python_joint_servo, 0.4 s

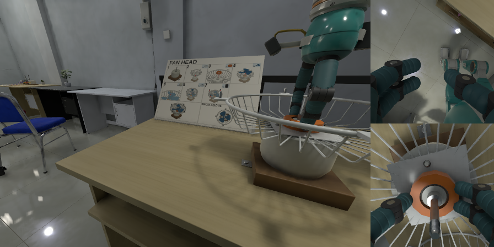R joints 97 89 -64 132 -81 86 -72, 386 -250 127, -1 0 -100, 76 -65 -1, 45, tips 0 -31 145, 12 32 146, -12 31 146. L joints 122 94 -58 127 -56 104 -22, 351 254 295, 0 0 -100, 1 -100 0, 25, tips 0 22 145, 12 -21 146, -12 -21 146. Torso joints 386. Base. Camera 188 -12 195, 93 -11 -34, -12 -99 0
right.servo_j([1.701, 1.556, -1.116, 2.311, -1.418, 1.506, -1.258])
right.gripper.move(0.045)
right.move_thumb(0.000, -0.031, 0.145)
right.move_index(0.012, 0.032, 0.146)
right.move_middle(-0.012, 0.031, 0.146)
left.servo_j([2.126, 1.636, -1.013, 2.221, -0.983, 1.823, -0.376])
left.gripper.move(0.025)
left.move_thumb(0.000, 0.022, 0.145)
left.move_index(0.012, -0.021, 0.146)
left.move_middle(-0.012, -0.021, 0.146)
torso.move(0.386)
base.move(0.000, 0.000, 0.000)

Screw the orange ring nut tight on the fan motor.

right.servo_j([1.713, 1.548, -1.138, 2.304, -1.426, 1.496, -0.334])
right.gripper.move(0.030)
right.move_thumb(0.000, -0.009, 0.138)
right.move_index(0.012, 0.015, 0.142)
right.move_middle(-0.012, 0.014, 0.143)
left.servo_j([2.121, 1.636, -1.016, 2.222, -0.987, 1.819, -0.378])
left.gripper.move(0.026)
left.move_thumb(0.000, 0.021, 0.146)
torso.move(0.387)
